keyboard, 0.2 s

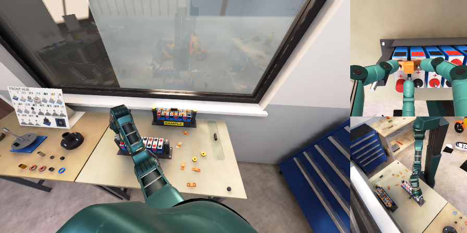R -292 579 399, 0 100 0, 81 1 -59, 36, tips 0 -26 152, 25 15 152, -20 12 153. Base. Head 34 46. Camera 1571, 0 72 70, 100 0 0

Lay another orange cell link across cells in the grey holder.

> r1 index -5 -3 0
